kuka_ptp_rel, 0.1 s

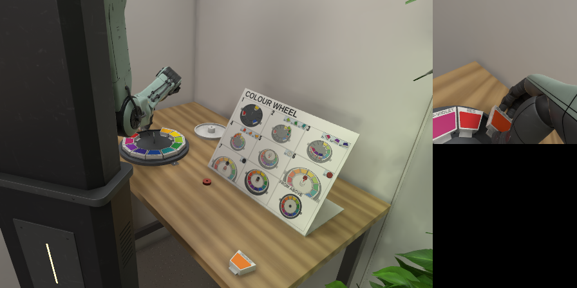R joints -1 -2 96 39 -69 -63, 525 143 72, 11 12 -99, 54 82 16, 35, tips 20 28 148, 31 83 150, 8 81 149, -14 52 67. Torso joints 843. Base. Camera -546 -396 615, 86 19 -47, 25 -97 5

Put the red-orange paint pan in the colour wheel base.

PTP_REL {A1 -0.09, A2 0.02, A3 -0.25, A4 0.03, A5 0.23, A6 -0.09}
GRIP(20.6)
